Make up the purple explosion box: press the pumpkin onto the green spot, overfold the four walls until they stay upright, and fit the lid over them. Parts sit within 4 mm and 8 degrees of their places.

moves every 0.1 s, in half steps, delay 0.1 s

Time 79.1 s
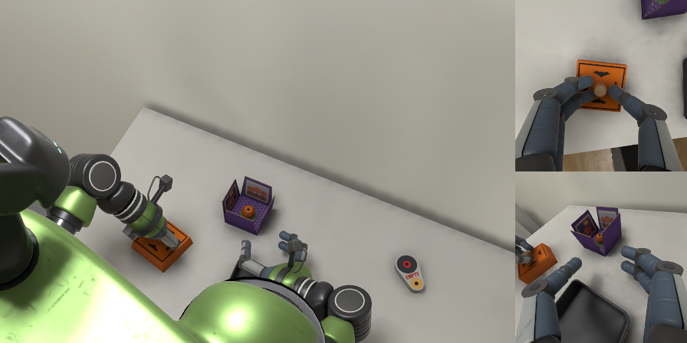C557 R513851439470543585595520524054t500464646i512535647m488536647e504808324 L464853445518596523578500437019t500518646i512481647m488484647e401807366

Lt500499500i500505500m500506500
Li500505500m500506500
Li500505500m500501499
Li500505500
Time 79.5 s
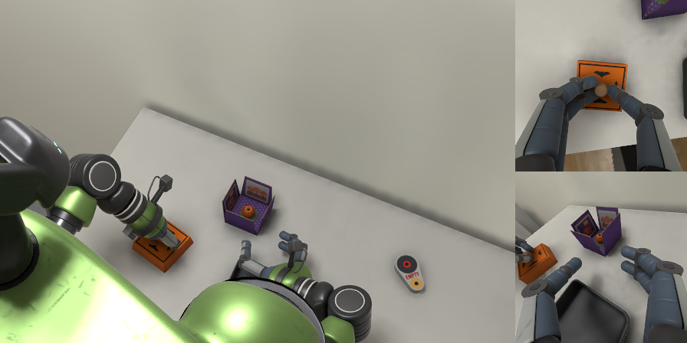C557 R514851439470543585595520524054t500464646i512535647m488536647e504808324 L464853445518596523578500437012t500517646i512487647m488489647e401807366

Li500505500
Li500502500
Lt500494498i500503498m500503499
Lt500490496i500505497m500506498
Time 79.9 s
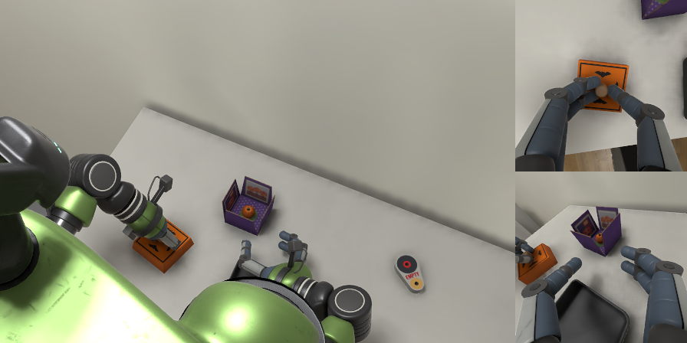C557 R514851439470543585595520524054t500464646i512535647m488536647e504808324 L464853445518596523578500437011t500517646i512491647m488488646e401807366

L501496499t500493498i500504498m500504499
R499500501 L511476506497498500500t500494498i500505498m500505499
R497502506 L525454512497494500500t500493497i500506497m500506498
R494504511 L539430521496492498500t500492497m500507497
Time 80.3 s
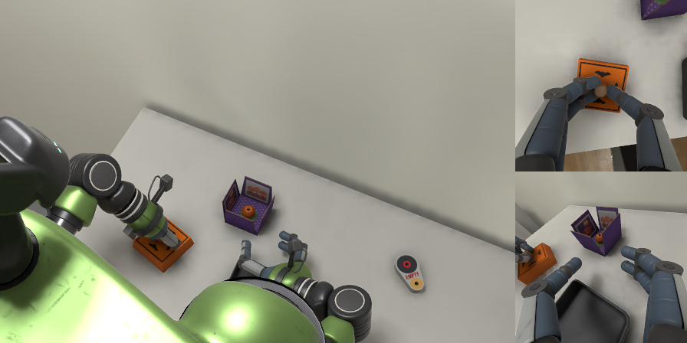C557 R513851439470543585595520524054t500464646i512535647m488536647e504808325 L465851445518596522579500438008t500515645i512491646m488489646e402808369

R492504515 L551416526496490498500i500507497
R492506518 L566416537493488498500
R491506519 L579430542493486498500
R492506521 L591454549492484497500t500492497
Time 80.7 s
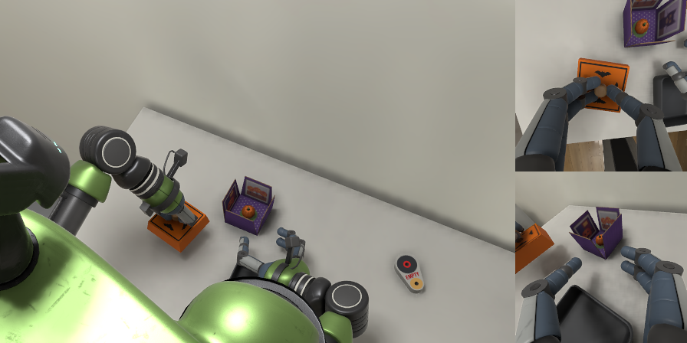C557 R512852442470543585595520524054t500464646i512535647m488536647e505808327 L475837451517596520582497444008t500515645i512491646m488489646e409807381

R494506520 L598474551490482498500m500507497
R494504517500500503500 L601486554490482498500
R492504515 L600490552492482497500t500490496i500508497m500508497
R494502511 L584494545493486495500i500509497m500509497
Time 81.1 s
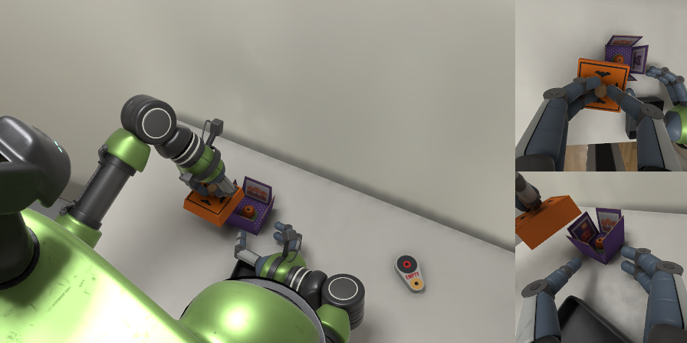C557 R511853445470543585595520524054t500464646i512535647m488536647e506808329 L491832459516597516588494452008t500515645i512491646m488489646e418805392

R494502508 L564496534494488497500
L536496519m500509496
L515496508
hold
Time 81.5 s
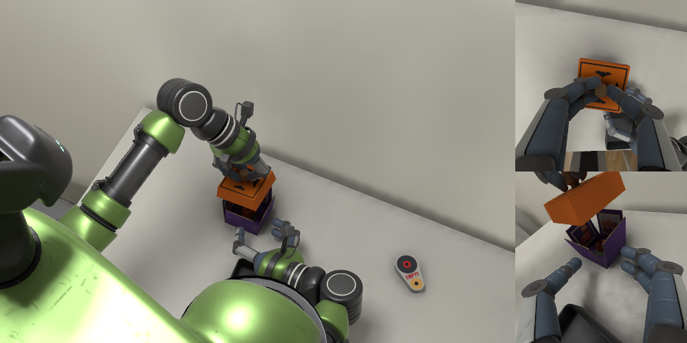C557 R510854448469542585595521524054t500464646i512535647m488536647e507807331 L504832466516598514591491459007t500514645i512491646m488489646e427801400

hold
hold
hold
hold
R497498503t500505500i500495500m500495500 L497510497498496504500
